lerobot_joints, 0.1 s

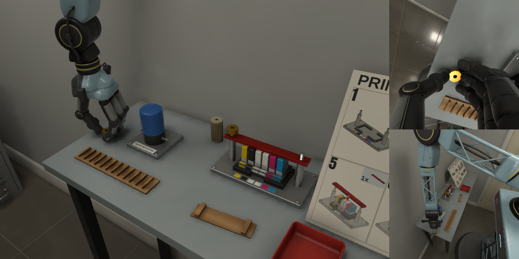R joints 15 71 17 117 64 -18 3, 537 12 23, 1 -1 -100, 26 -97 1, 22, tips 0 -21 174, 30 15 176, 0 23 178, -30 15 176. Torso joints 806. Camera -22 -605 536, 71 42 -56, 47 -88 -6
{"j1.pos": 14.8, "j2.pos": 71.5, "j3.pos": 16.8, "j4.pos": 117.0, "j5.pos": 64.3, "j6.pos": -18.4, "j7.pos": 2.6, "grip.pos": 14, "thumb_x.pos": 0.0, "thumb_y.pos": -21.4, "thumb_z.pos": 174.4, "index_x.pos": 30.3, "index_y.pos": 15.0, "index_z.pos": 175.9, "middle_x.pos": 0.0, "middle_y.pos": 23.4, "middle_z.pos": 178.1, "ring_x.pos": -30.3, "ring_y.pos": 14.6, "ring_z.pos": 176.0, "t1.pos": 805.5}

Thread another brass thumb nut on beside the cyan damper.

{"j1.pos": 14.8, "j2.pos": 71.4, "j3.pos": 16.7, "j4.pos": 117.1, "j5.pos": 64.4, "j6.pos": -18.4, "j7.pos": 2.6, "grip.pos": 4, "thumb_x.pos": 0.0, "thumb_y.pos": -13.4, "thumb_z.pos": 172.1, "index_x.pos": 30.3, "index_y.pos": 14.5, "index_z.pos": 175.7, "middle_x.pos": 0.0, "middle_y.pos": 12.9, "middle_z.pos": 175.1, "ring_x.pos": -30.3, "ring_y.pos": 14.1, "ring_z.pos": 175.8, "t1.pos": 805.6}
